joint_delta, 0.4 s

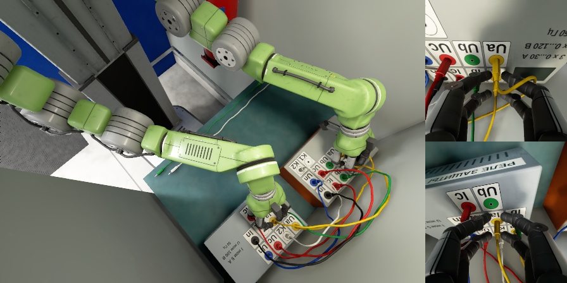R joints -23 9 56 41 11 -99 -21, 658 -38 128, 47 -14 -87, 29 96 0, 14, tips 18 -15 146, 18 15 147, -18 15 147, -18 -15 147. L joints 6 21 47 34 31 -83 -80, 748 239 131, 53 -6 -85, 12 99 1, 14, tips 18 15 147, 18 -14 147, -18 -15 146, -18 15 146. Torso joints 743. Base. Camera 542 -99 746, -24 19 -95, 76 65 -6

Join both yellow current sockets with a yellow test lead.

R500502501502501496500501t500499500i500500500m500503501r500500500 L500501499504502496502499t500500500i500500500m500500500r500501500 T542
